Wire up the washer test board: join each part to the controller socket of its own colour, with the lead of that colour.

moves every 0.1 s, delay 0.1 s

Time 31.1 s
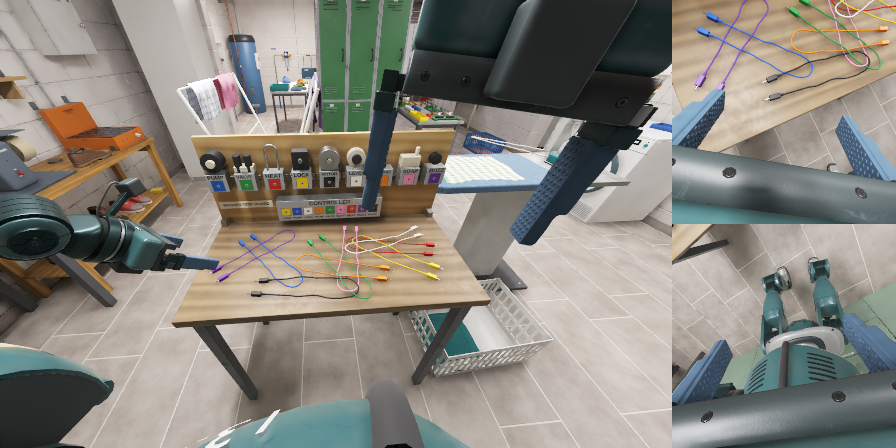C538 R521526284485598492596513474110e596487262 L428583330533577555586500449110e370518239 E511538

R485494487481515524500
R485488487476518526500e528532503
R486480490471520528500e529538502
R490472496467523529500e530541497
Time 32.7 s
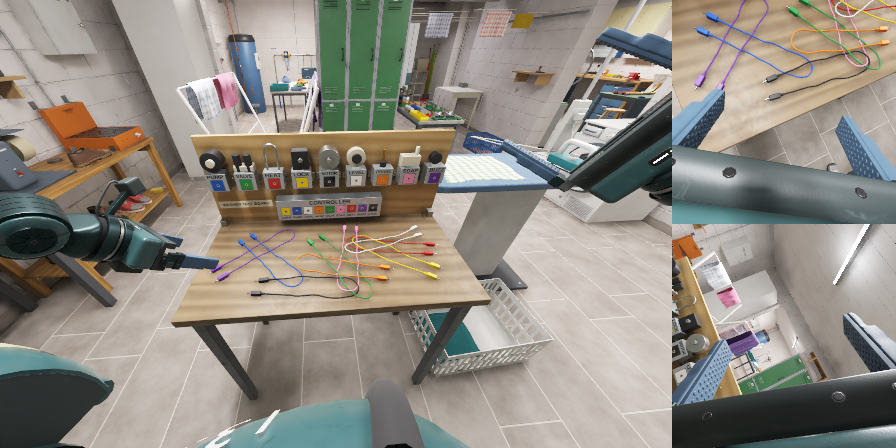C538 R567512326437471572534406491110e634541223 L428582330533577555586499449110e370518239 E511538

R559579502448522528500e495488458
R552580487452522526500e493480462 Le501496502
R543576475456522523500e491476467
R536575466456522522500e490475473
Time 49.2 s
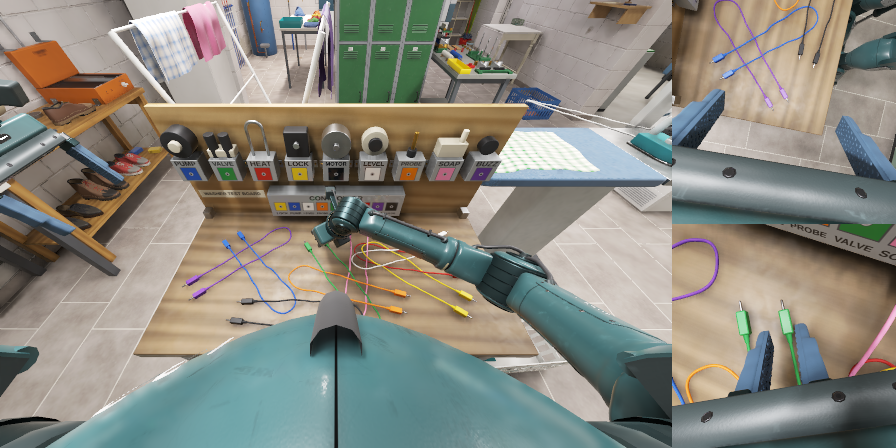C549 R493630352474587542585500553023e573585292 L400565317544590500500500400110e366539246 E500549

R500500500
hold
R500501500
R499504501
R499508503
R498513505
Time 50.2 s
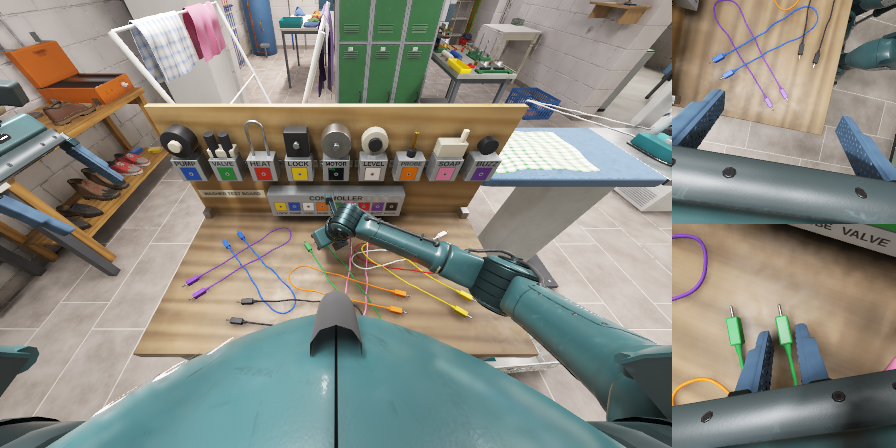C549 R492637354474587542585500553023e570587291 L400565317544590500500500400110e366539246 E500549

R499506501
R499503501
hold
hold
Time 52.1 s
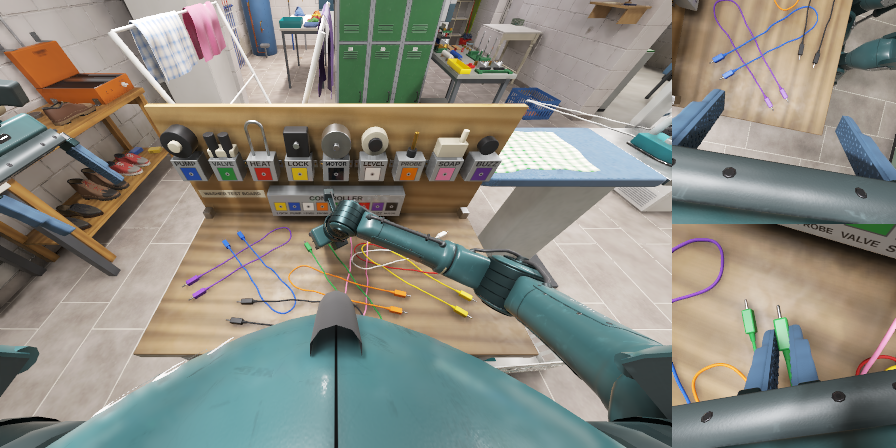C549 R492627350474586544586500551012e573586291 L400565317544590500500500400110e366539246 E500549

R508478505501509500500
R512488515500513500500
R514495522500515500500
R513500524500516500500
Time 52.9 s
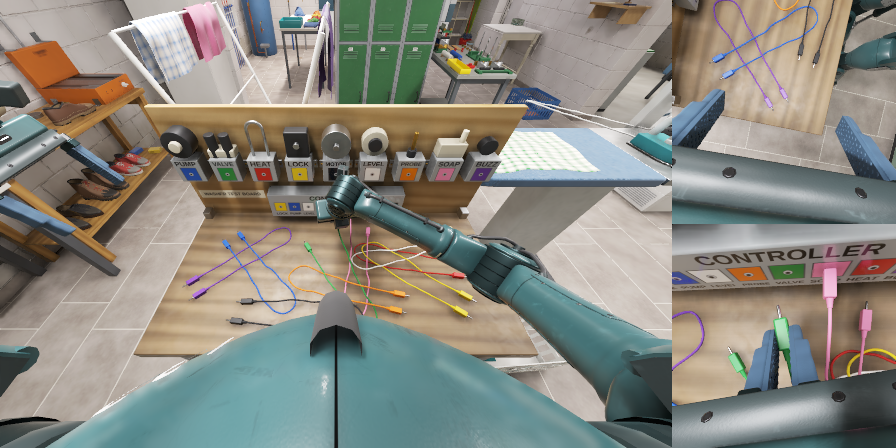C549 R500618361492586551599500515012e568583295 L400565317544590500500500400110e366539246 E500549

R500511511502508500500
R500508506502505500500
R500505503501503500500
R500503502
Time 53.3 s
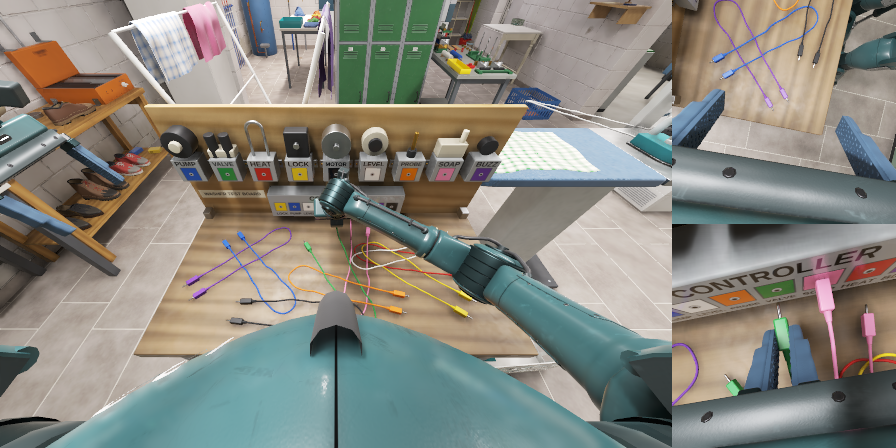C549 R501623366500584554600500501012e563584295 L400565317544590500500500400110e366539246 E500549

hold
hold
hold
hold
R500500502500501501500
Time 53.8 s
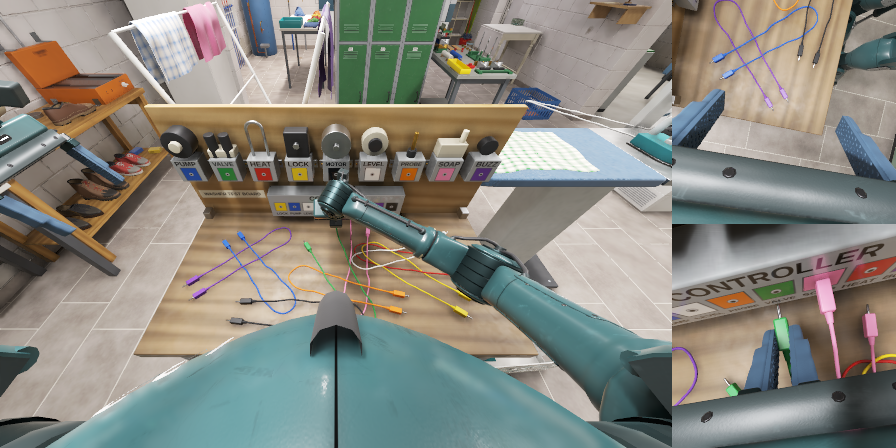C549 R501623366500584554600500500012e562584295 L400565317544590500500500400110e366539246 E500549

R501500504
R500500506
R500500506
R500500505
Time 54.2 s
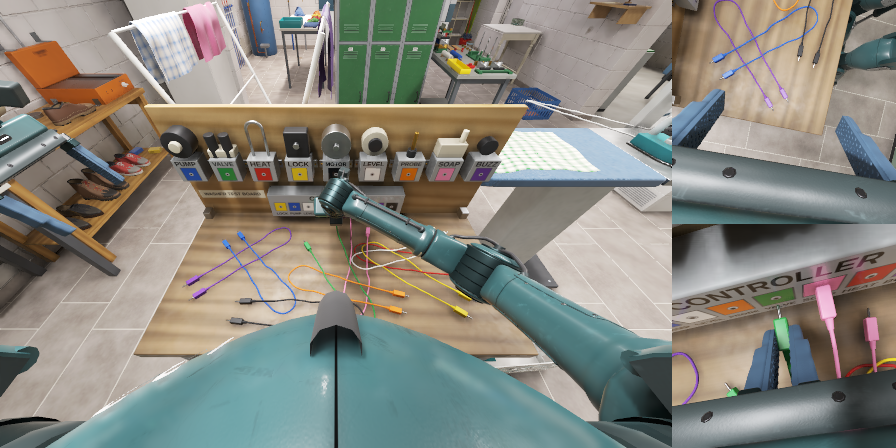C549 R501624368500584554600500499012e562583295 L400565317544590500500500400110e366539246 E500549

R500500506
R500500506
R500499506
R500500507
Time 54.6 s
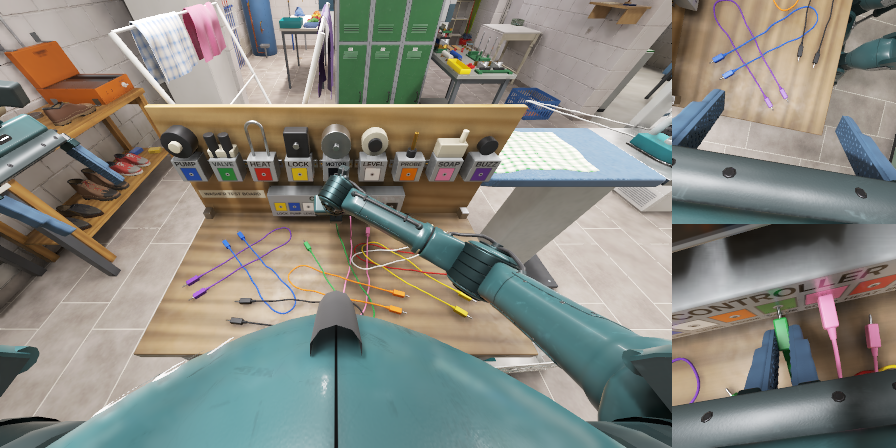C549 R501624371500584554600501499012e561583296 L400565317544590500500500400110e366539246 E500549

R500500507501500500500
R500500507
R500500508
R500500510
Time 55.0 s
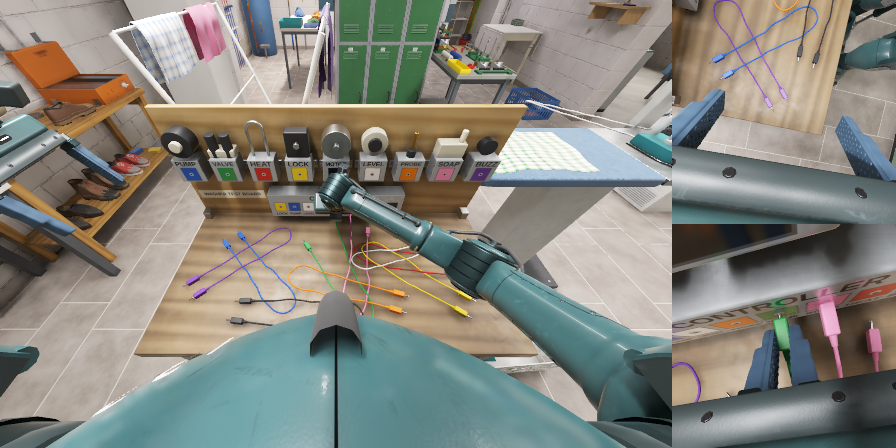C549 R501624372500584554600500499012e560582297 L400565317544590500500500400110e366539246 E500549

R500500511
R500500511
R500500512
R500500515
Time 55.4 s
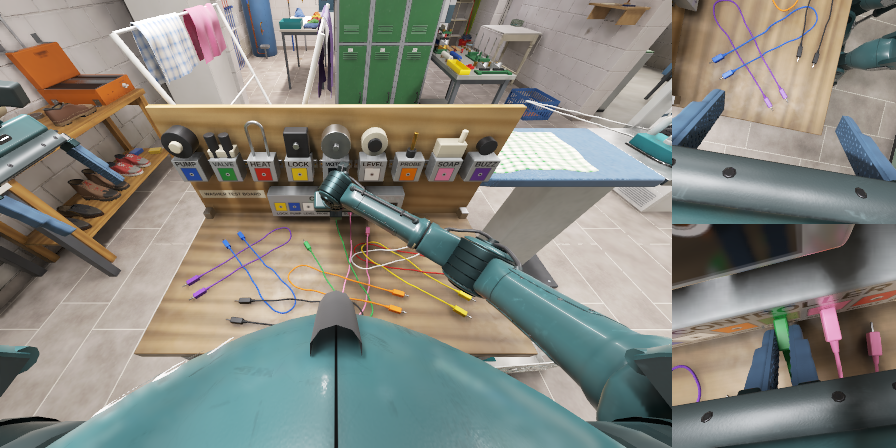C549 R501624374500585553600500499012e559581298 L400565317544590500500500400110e366539247 E500549

R500501502501500500500
hold
hold
hold
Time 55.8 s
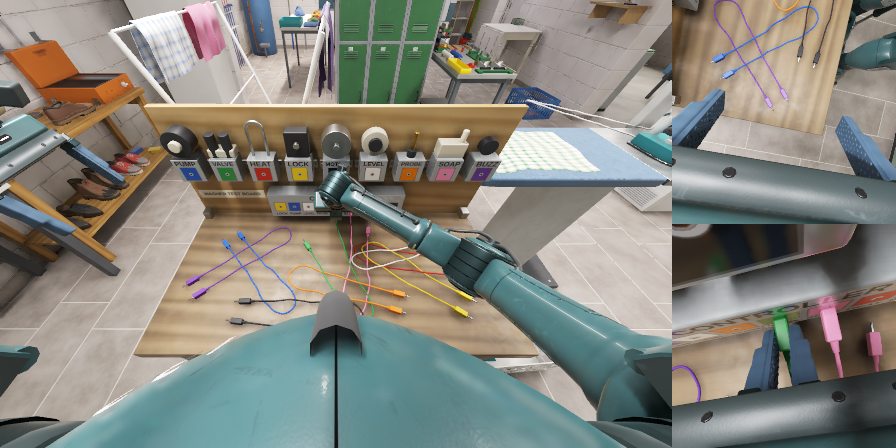C549 R501624373500585553600500499012e559581297 L400565317544590500500500400110e366539246 E500549

hold
hold
R500499500502500501500
R500499499
R500499498501500500500
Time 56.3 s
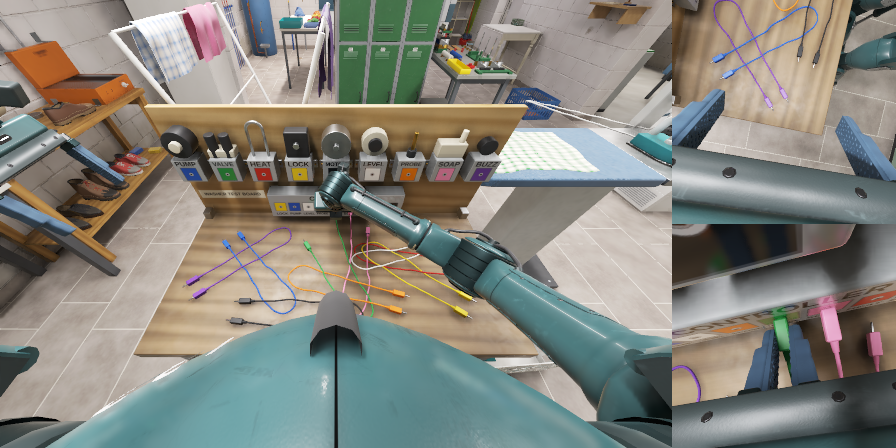C549 R501624373500584554600501499012e559582297 L400565317544590500500500400110e366539246 E500549

hold
hold
R499499499500500500511 L501502501500498500460
R499500499 L502504502500496500460
L503508505500492500460
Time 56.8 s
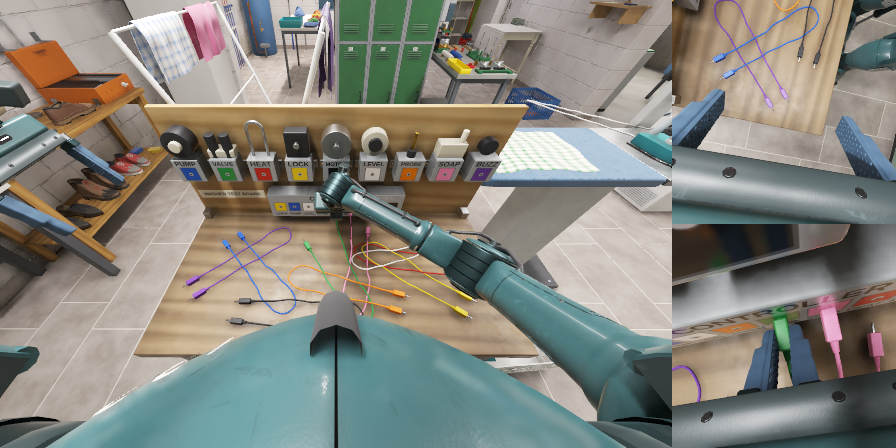C549 R501624373499584554600501500017e559582296 L400565317544590500501500400108e366539246 E500549

L505512508500488500460
R500497497 L506515510500485500460
R501493493499499499500 L507516510500483500460
R502489489498498499500 L508516511500482499460
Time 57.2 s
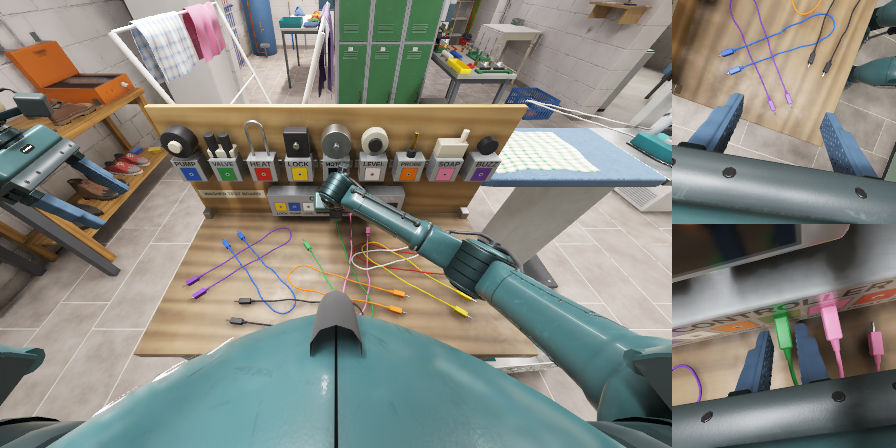C549 R501623372500584554600501500023e560582296 L402570320543590507518500402072e365538244 E500549

R503485486498496500500 L508517511500483499460
R508482482497494500500 L507517511501483500500
R515479480497491500500 L507517512501482500500
R525479480498488500500 L507517511500482500500
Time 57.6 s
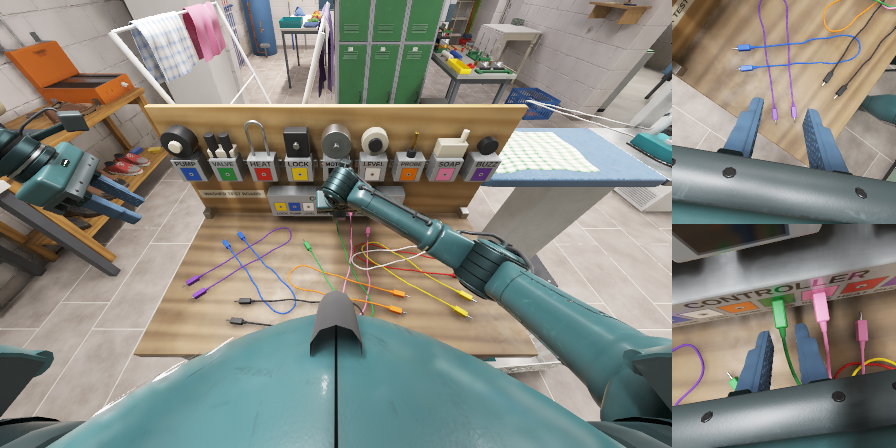C549 R503617366497586552600500506023e565582296 L405578325540590519543500410036e365538242 E500549

R532481481498485500500 L508517511500483500500
R537481481498483499500e549490489 L508517512500483500500
R539481481498483499540 L507517511500482500500
R540480481499483500540 L507517511500482500500
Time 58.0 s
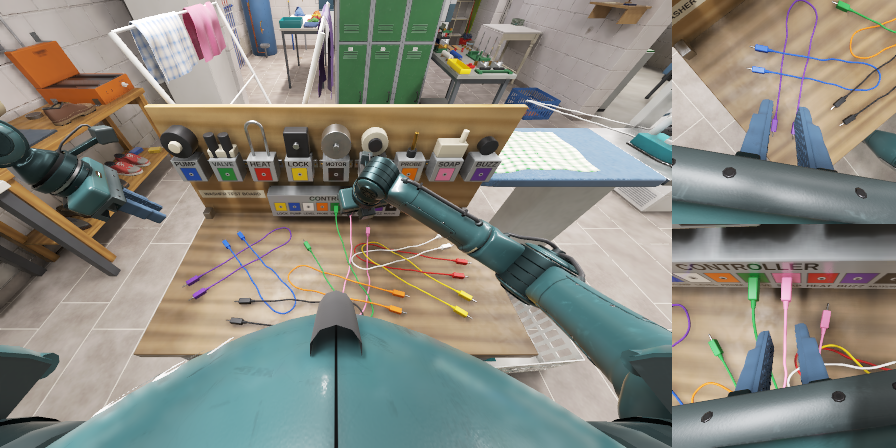C549 R515608357487587548596500527023e583580292 L408586330533590529566500425023e365539243 E500549

R540481481499482500540 L507516511500483500500
R540481481498482500540 L507517511500483499500
R540481481498482500540 L507517511500482499500
R540480481499482500540 L507517512500482500500
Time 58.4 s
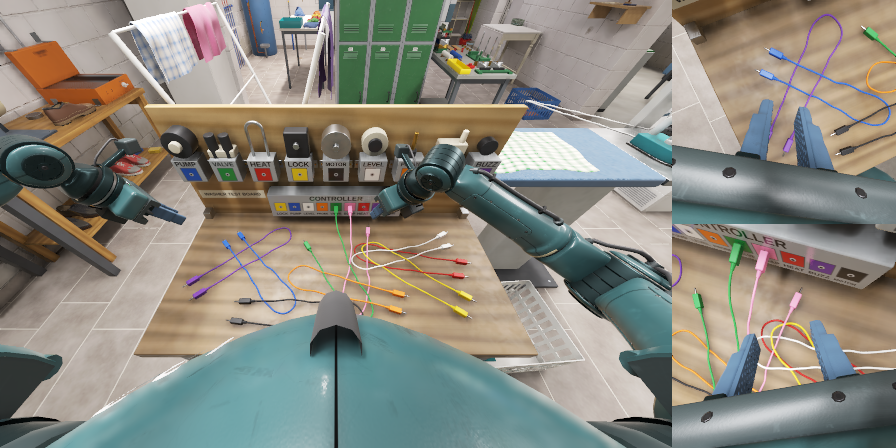C549 R533599349475588542586500551055e603574283 L411593335525590536583500445023e366543247 E500549

R540480481499482499540 L507517511500482500500
R540481482499483499537 L507517511500482500500
R539481482499483500500 L507517511500482500500
R539481481499482500500 L507517511500482500500
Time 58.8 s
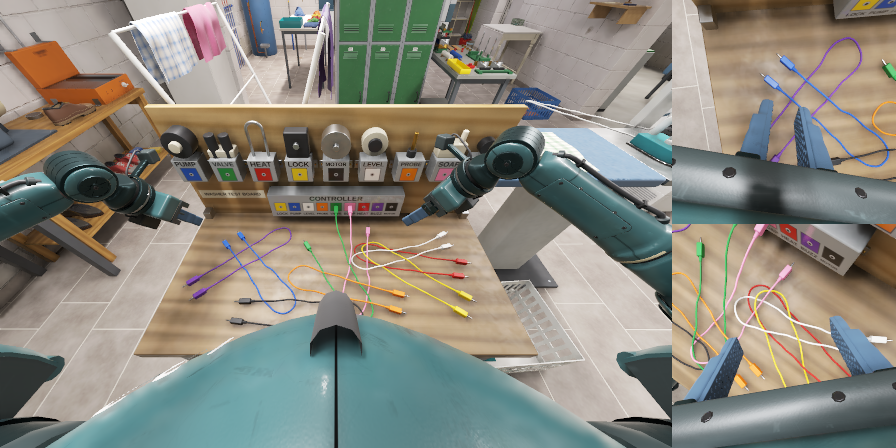C549 R550590340466588533569500572091e619564271 L415601340514590541595500469023e368550253 E500549

R540480481499482499500 L507517511500482500500
R539480481499483499500 L506517511500483500500
R539480481499483500500 L507517511500483500500
R539481481499482500500 L507517512500482500500
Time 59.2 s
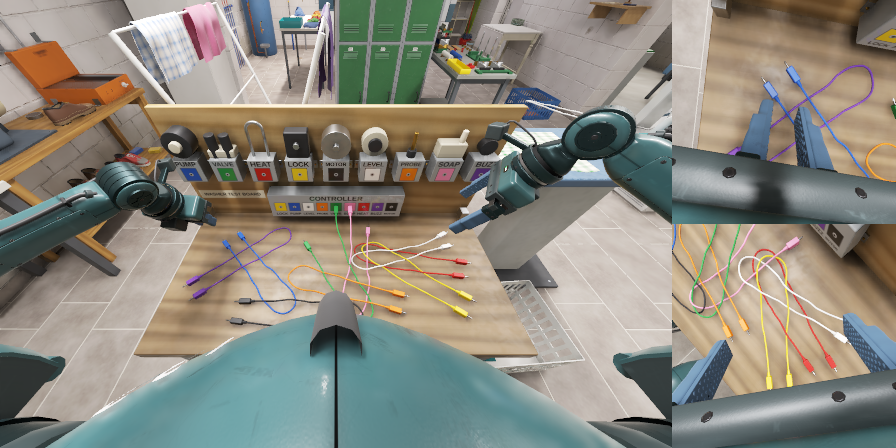C549 R568581332460589522548499588110e628554259 L418609345502590543600500496023e373558260 E500549

R539481482499482499500 L507517512501482500500e514515518
R539481482499482499500 L507517511501483500500
R539480482500482499500 L507517511500483500500
R535482483500484499500 L507517511500482500500
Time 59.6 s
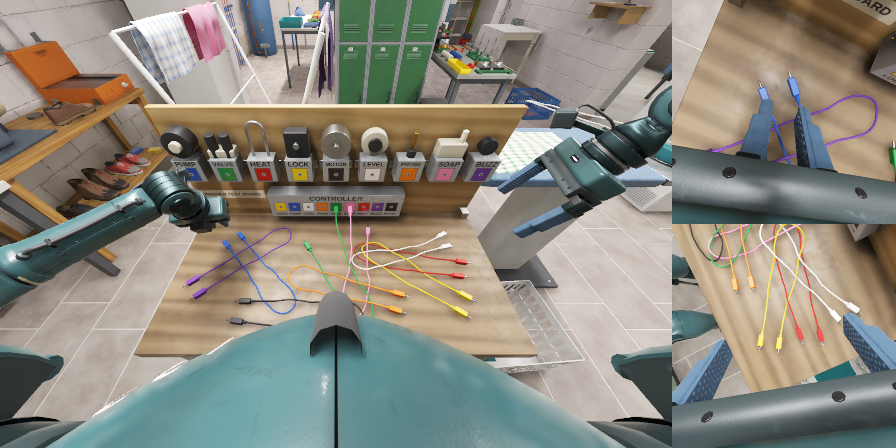C549 R585572323456589510523500597110e632546250 L421616350490590543597500522023e379566268 E500549

R530485486500487500500 L507517512500482500500
R521490490500491500500 L506517511501483500500
R512494494500494499500 L506517511502484500500
R506497497 L504517510503486501500
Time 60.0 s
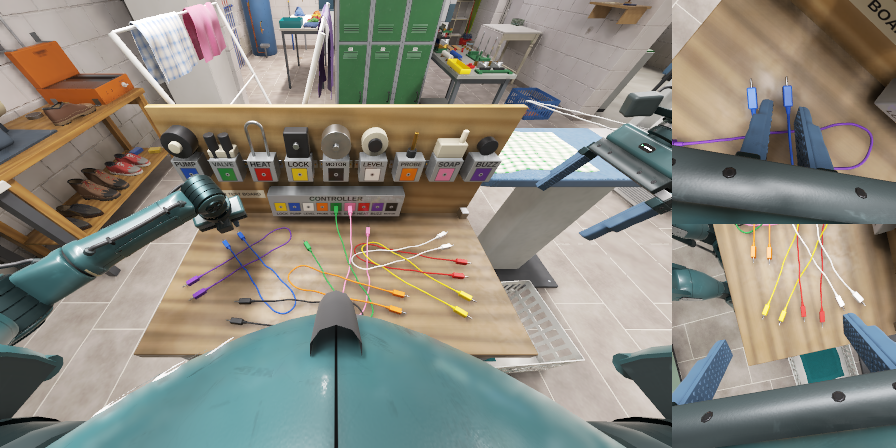C549 R598566317456590502503499600110e633542246 L424624355479590539588500548023e388573275 E500549

L502515508503488502500
L501511506503492502500
L501507504502495502500
L500504502
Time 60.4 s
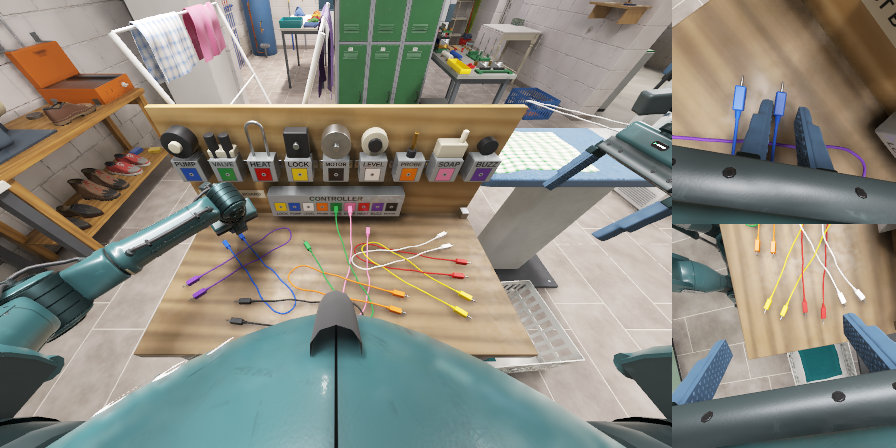C549 R599565316456590501500500600110e633542246 L425630358470587538578500563023e395578279 E500549

hold
hold
L500504499
L499509499
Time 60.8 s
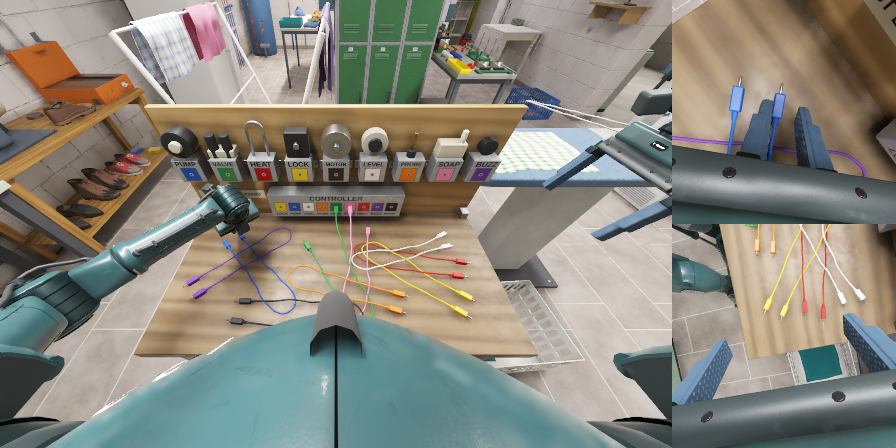C549 R599565316456590501500500600110e633542246 L426631359468587538577500564023e396579279 E500549

L498515499501500500500
L498518500
L498518501
L497514502
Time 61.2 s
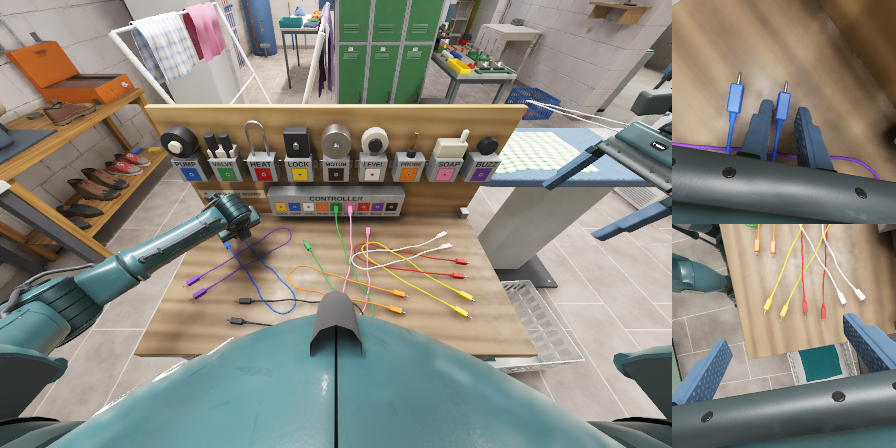C549 R599565316456590501500500600110e633542246 L425638358468587539577500564023e397581278 E500549

L498510502
L499506502
hold
hold
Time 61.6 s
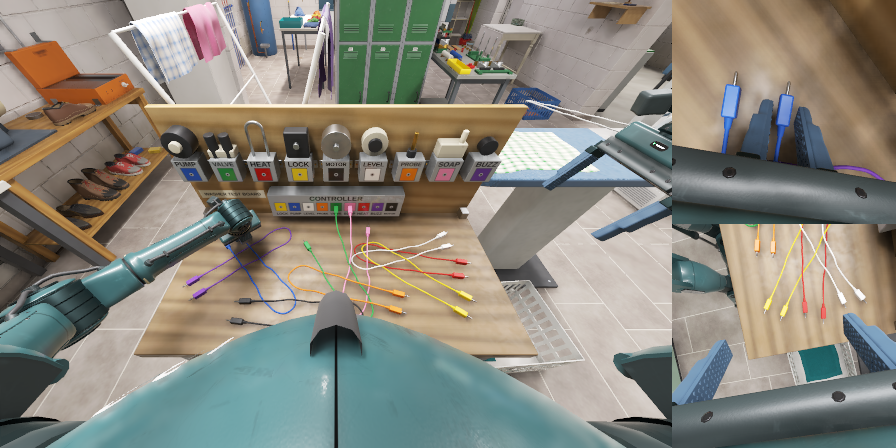C549 R599565316456590501500500600110e633542246 L424642359468586539577500564023e398582278 E500549

L500500500500500500477
hold
hold
hold
hold
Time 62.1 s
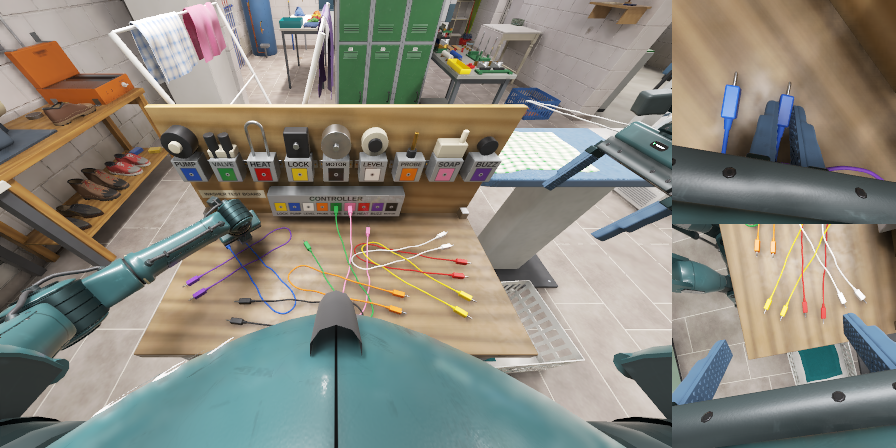C549 R599565316456590501500500600110e633542246 L424642359468586539577500564013e398582278 E500549

hold
L500496498
L500492495
L500485492500501501500e490493498
L501479489500502501500e488490497
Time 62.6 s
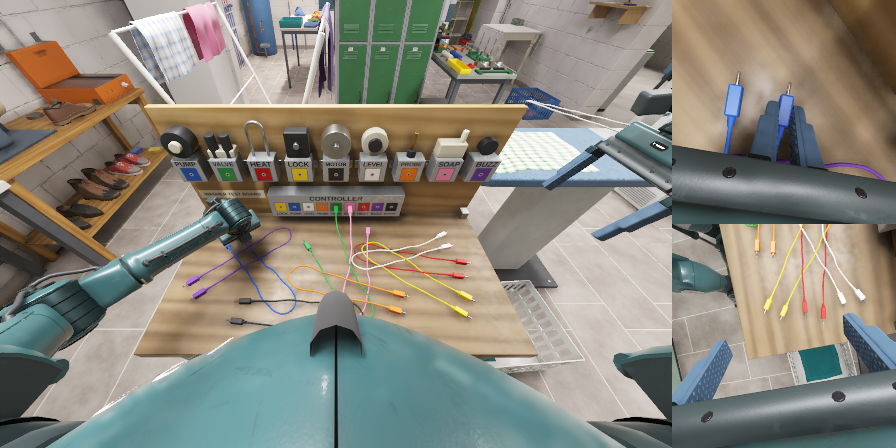C549 R599565316456590501500500600110e633542246 L424641358468586539577500564012e397582277 E500549

L505475489500503500500
L510475489500505500500
L519478494500508500500
L529482499500510500500
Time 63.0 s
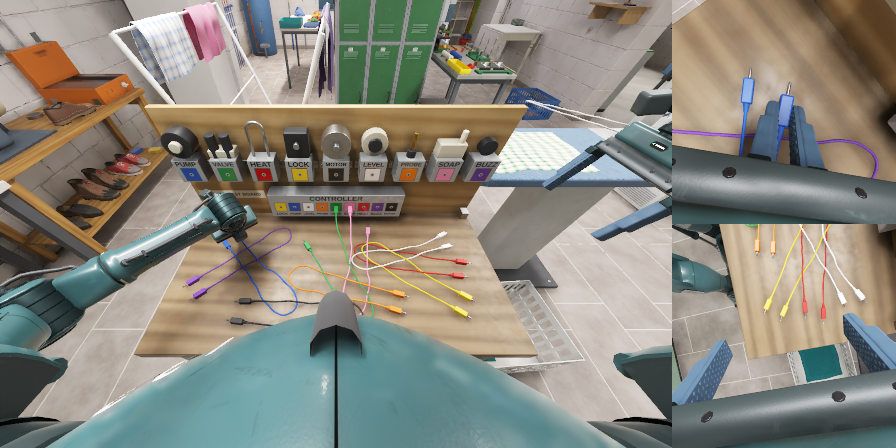C549 R599565316456590501500500600110e633542246 L426630353470586541580500560012e392578276 E500549

R500500500 L539487504500513501500
L546489507500515501500
L548490508500515500500e519500519
L546490508500516499500
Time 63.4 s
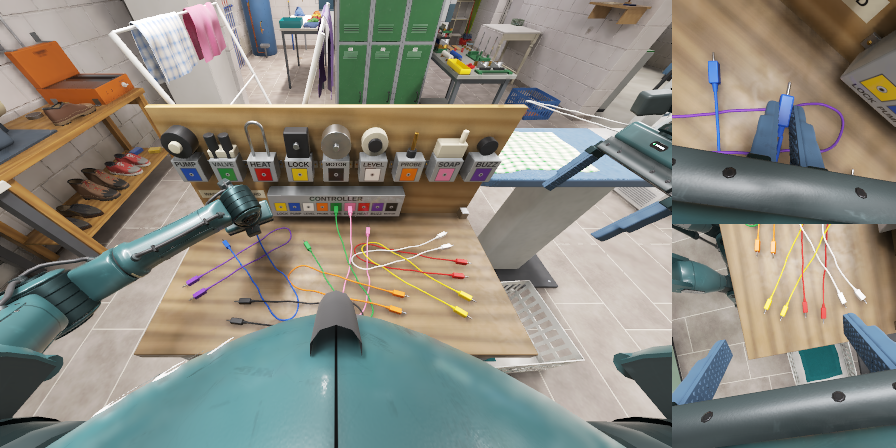C549 R599565316457590501500500600110e633542246 L442624355477586546590501544012e397579281 E500549

L543492509500516500500
L539495511500516500500
L530500514500515500500
L519504516501514500500
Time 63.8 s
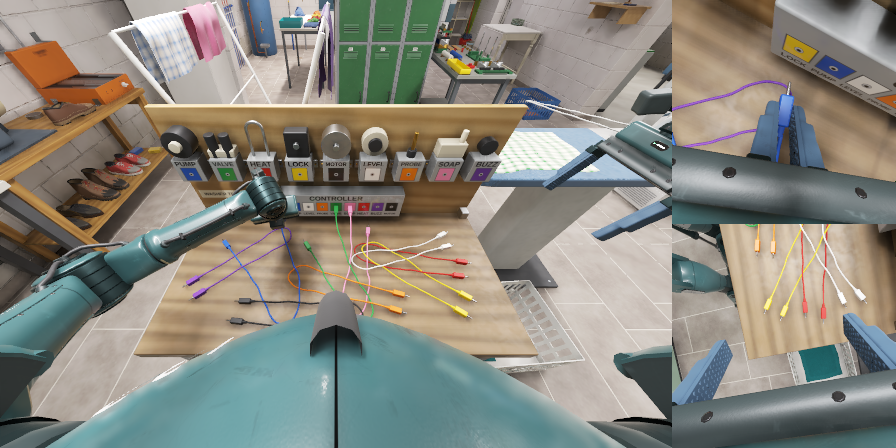C549 R599565316457590501501500600110e633542246 L461620359489586550598500521012e406578288 E500549

L509508515501512500500
L503511512501509500500
L501509508501506500500
L500506504
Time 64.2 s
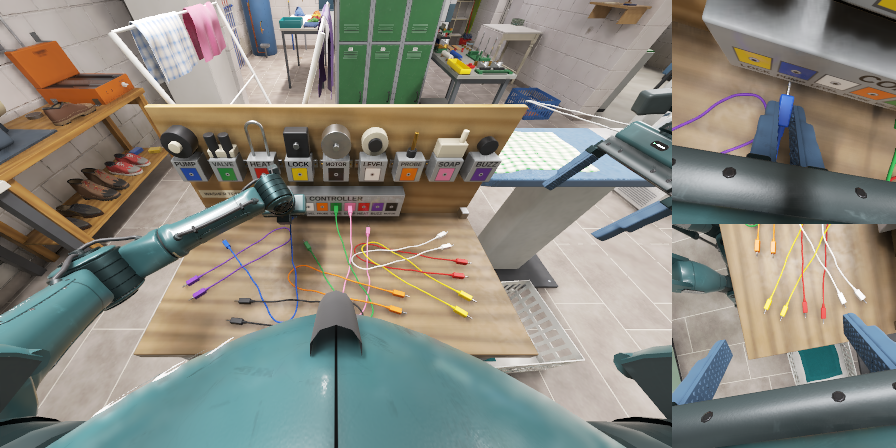C549 R599565316456590501500500600110e633542246 L467623365498586552600500503012e409578290 E500549

L499503501500501500500
hold
hold
hold
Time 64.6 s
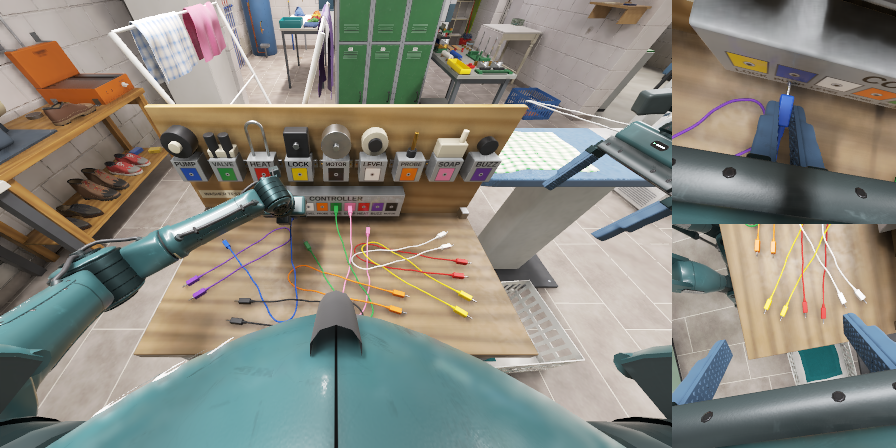C549 R599565316456590501500500600110e633542246 L467625366500585552600500500012e408578290 E500549

L501500500
L502500499499501499500
L502500501
L500500503
L500500505
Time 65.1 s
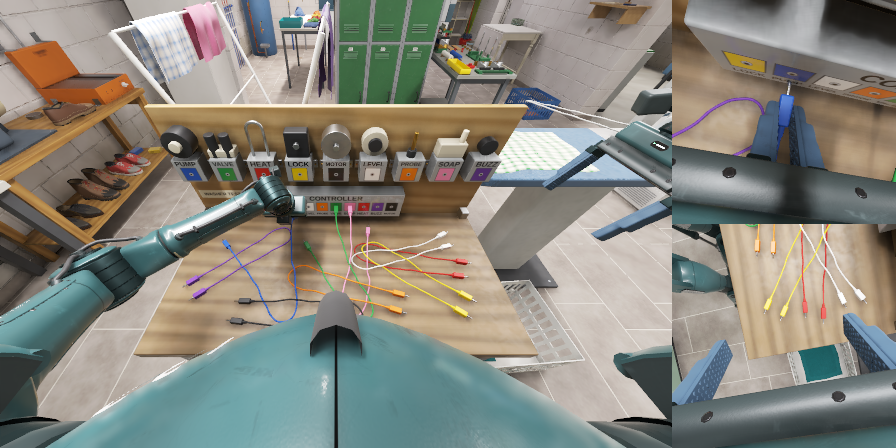C549 R599565316456590501500500600110e633542246 L467625366501586551600500499012e409578290 E500549

L500500506
L500500506
L500499506
L500499507
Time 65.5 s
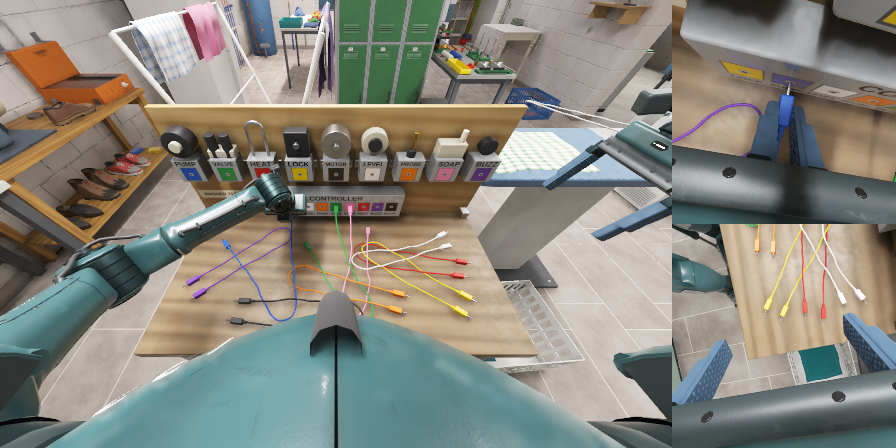C549 R599565316456590501500499600110e633542246 L467625368501586551600500499012e410578291 E500549

L500500508
L500500507
L500500507
L499500509
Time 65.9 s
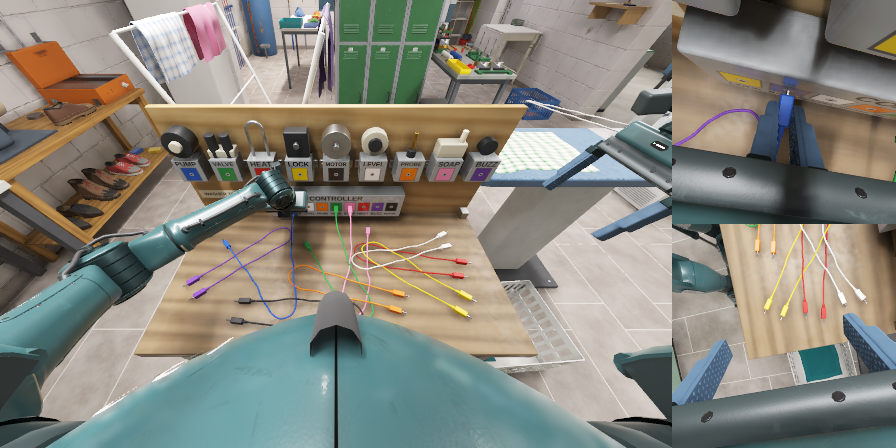C549 R599565316456590501500499600110e633542247 L467625371501586551600500499012e411577292 E500549

L499500510
L500500510
L499500511e503496505
L499500514
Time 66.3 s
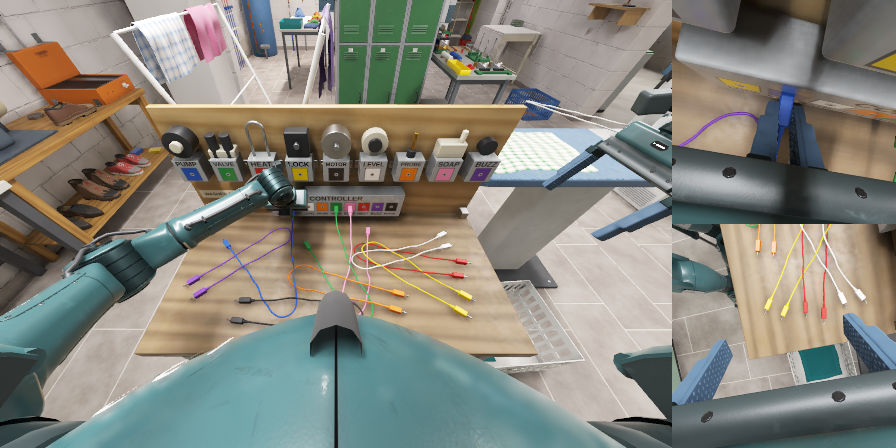C549 R599565316457590501500499600110e633542247 L467625372501587550600500499012e412577293 E500549

L500502502500500500500
L500501502502500500500
hold
hold
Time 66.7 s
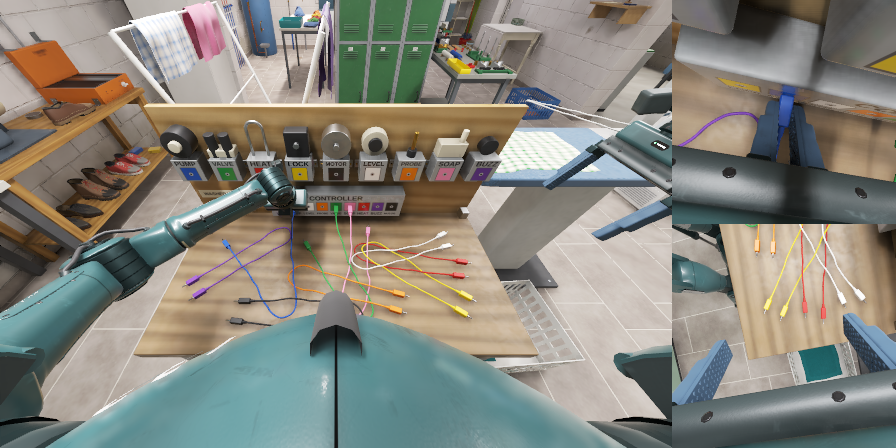C549 R599565316456590501500500600110e633542246 L467625371500587550600500499012e412576293 E500549

hold
hold
L500500501502500500500
L500500499
hold
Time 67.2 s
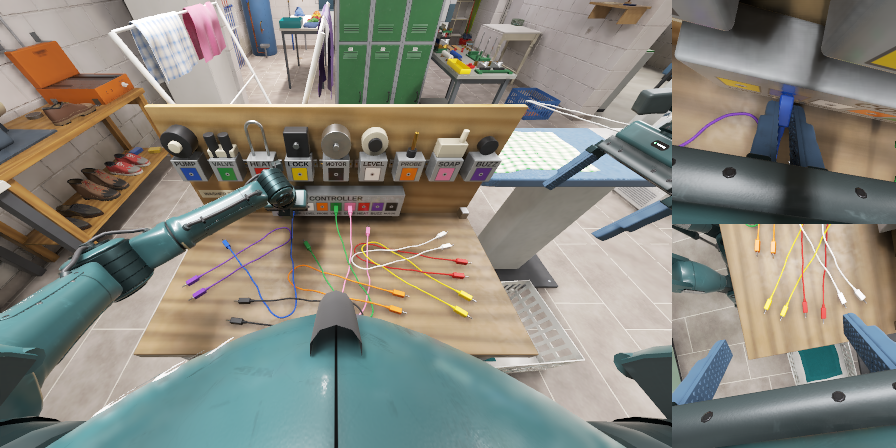C549 R599565316456590501500500600110e633542246 L467625371500586551600500499012e412576293 E500549

hold
L500500499500500500511
hold
L501500500
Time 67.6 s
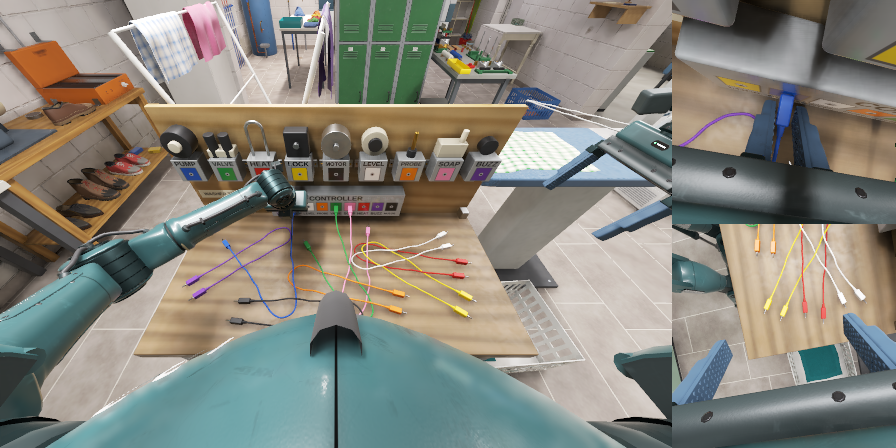C549 R599565316456590501500500600110e633542246 L467625371500586551600500499022e411577292 E500549

hold
L500500500
L499497497
L499494494500499500500
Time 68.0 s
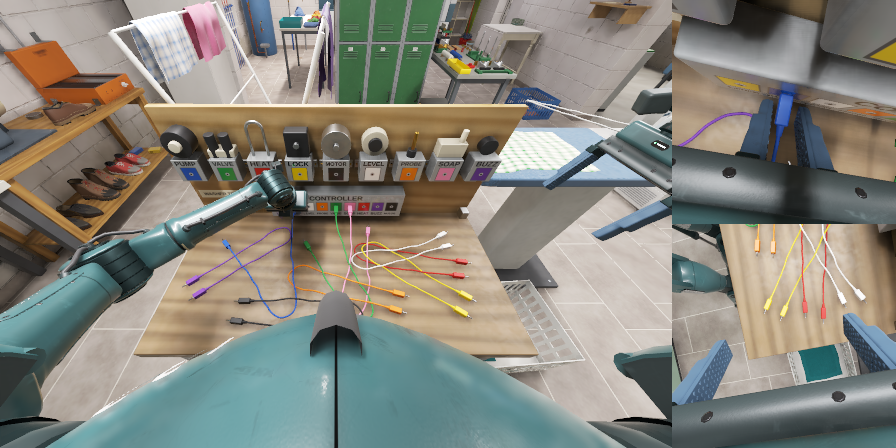C549 R599565316456590501500500600110e633542246 L467625371500586551600500499023e411577292 E500549

L500490490
L501486486500498500500
L502484482500495500500
L505485479499493500500
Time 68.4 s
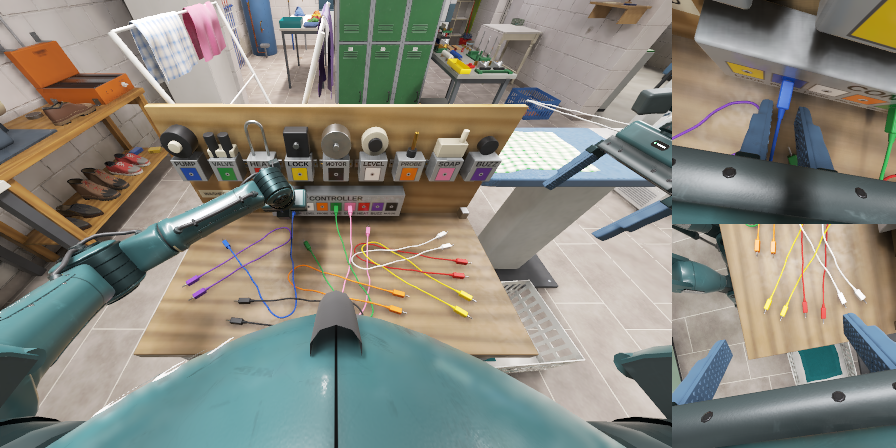C549 R599565316456590501500500600110e633542246 L467620366499586551600500502023e409576291 E500549

L508490478499490500500
L511496478500487499500
L514502478500484499500
L515507479500483500500
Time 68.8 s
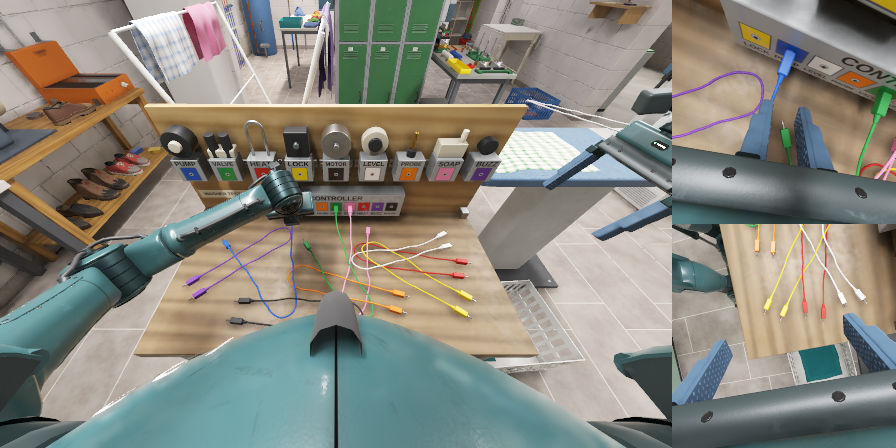C549 R599565316456590501501500600110e633542246 L471616356491586550598499519023e411578291 E500549

L515510479499484500500
L513512480499485500500
L511516486500487500500
L508520491500489500500
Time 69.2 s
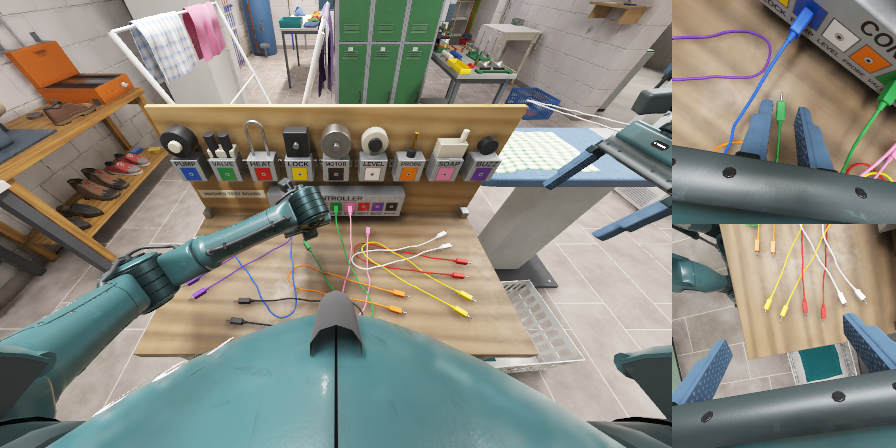C549 R599565316456590501500500600110e633542246 L478621347479586546591499542023e420584291 E500549

L505521497499492500500e512506498
L502522502499494500500e508504499
L501517504
L500511502500499499500
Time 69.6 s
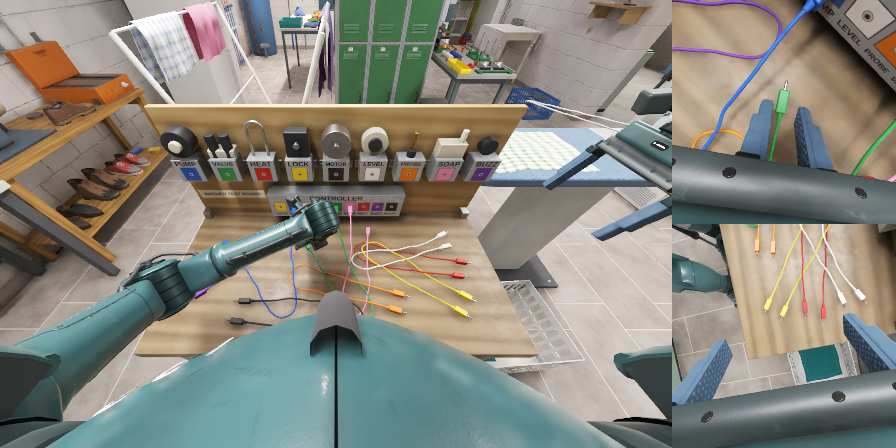C549 R599565316457590501500500600110e633541246 L480630347474587543585500552023e426587290 E500549

L500505501
hold
hold
L499504501500500501500
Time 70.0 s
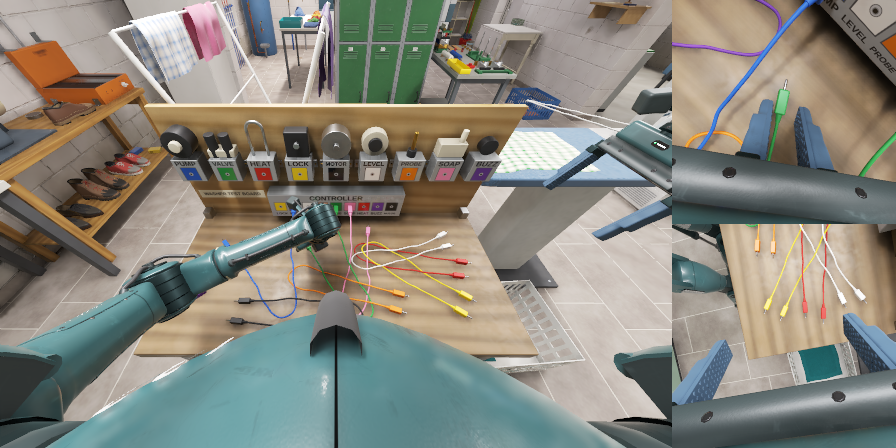C549 R599565316456590501501500600110e633542246 L480632347474587543585499553023e427588289 E500549

L499508502
L498514503
L498517504
L498516504
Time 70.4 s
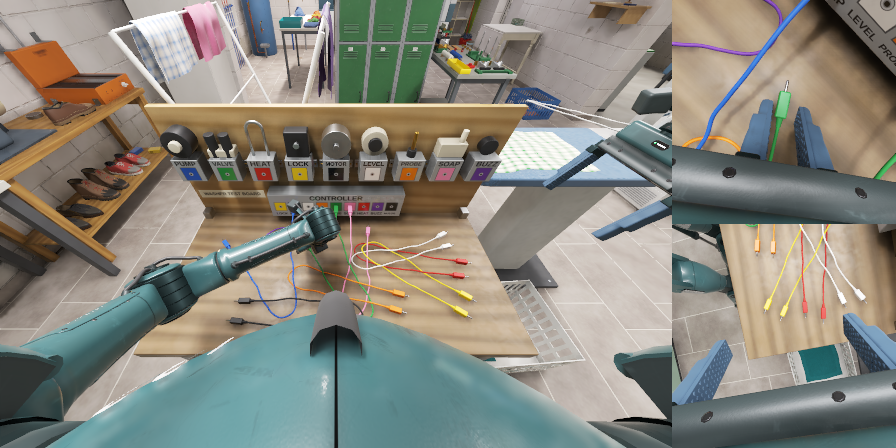C549 R599565316456590501500500600110e633542246 L479636348473587543585500553023e427589289 E500549

L498513503500500500500
L499510502
L499507501
L500503501
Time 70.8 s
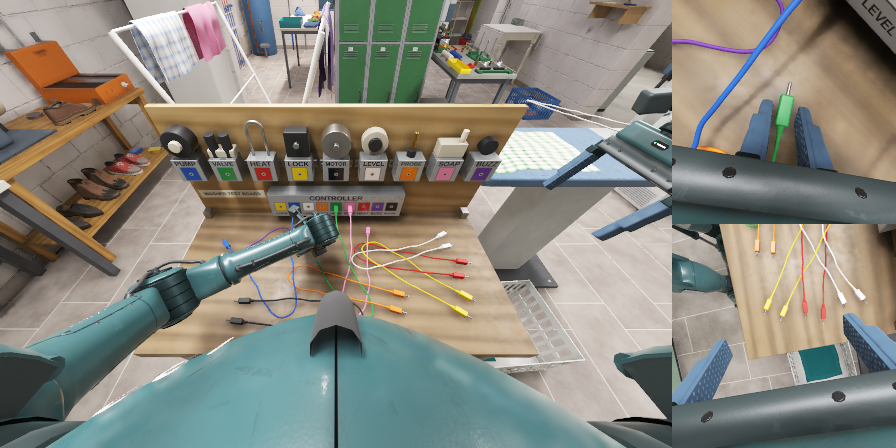C549 R599565316456590501500500600110e633542246 L478642349473587543585500553023e428590288 E500549

hold
hold
L500500501500500500477
hold
L500500500
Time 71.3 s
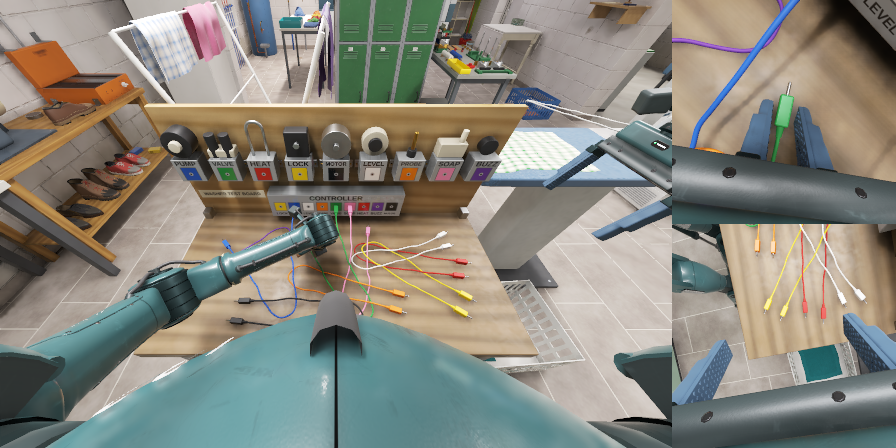C549 R599565316456590501500500600110e633542246 L478642349473587542585500553018e428590288 E500549

hold
hold
hold
L500496499
L500491498
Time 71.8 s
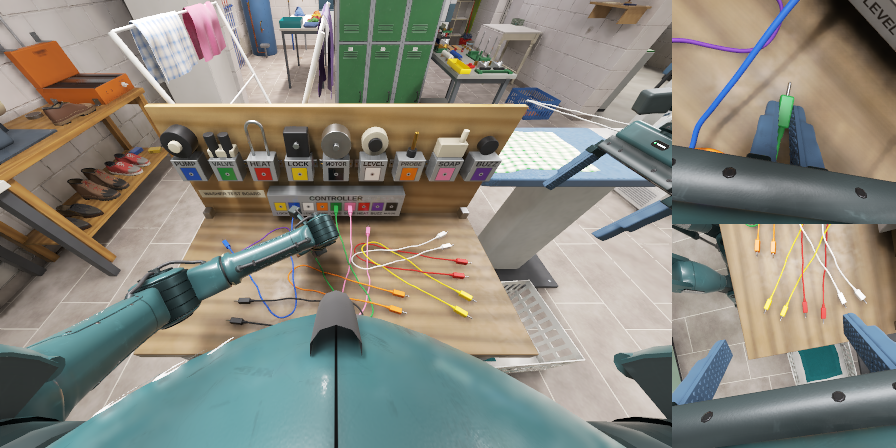C549 R599565316456590501501500600110e633542246 L478642349473587542585500553012e428590288 E500549

L500483496
L500476495500501500500e494493505
L500470494e493491506
L498467493500501501500e493491506
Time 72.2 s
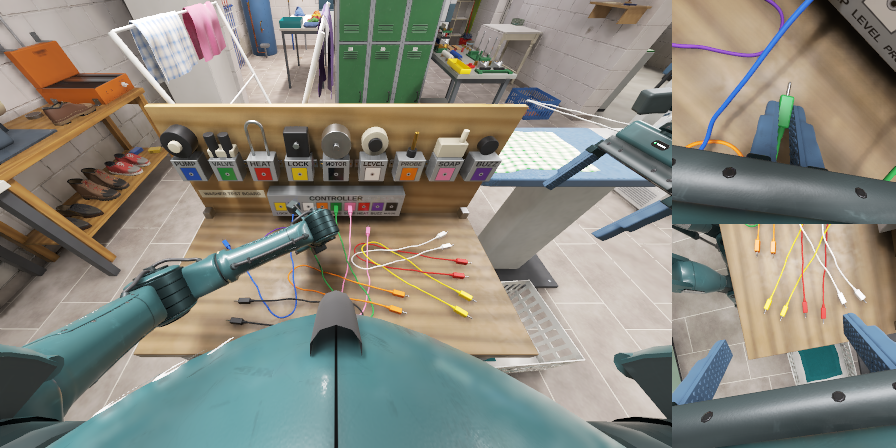C549 R599565316456590501500500600110e633542246 L478635348474587543585500552012e426589289 E500549

L494467494500503501500
L487468498500504500500
L477471502500506500500
L469475505500508500500
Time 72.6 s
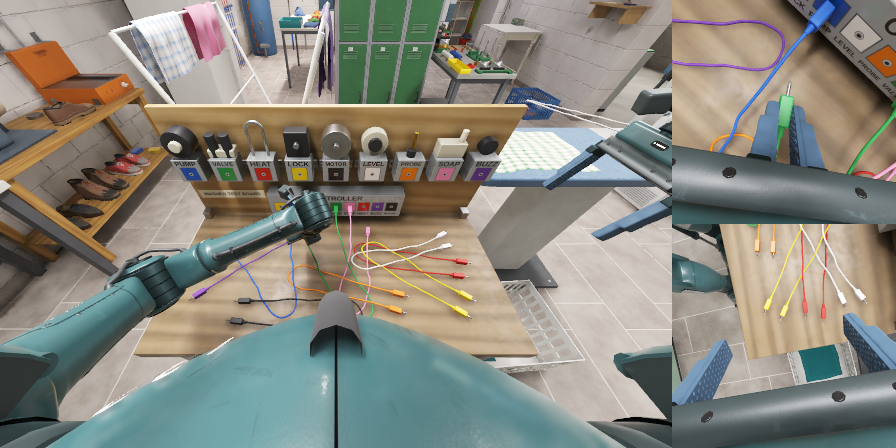C549 R599565316456590501500500600110e633542246 L475620346476586544587500549012e421585291 E500549

L463476508500509500500
L460477510500510501500
L458477510500511501500e460479488
L458477510500511500500e460476486
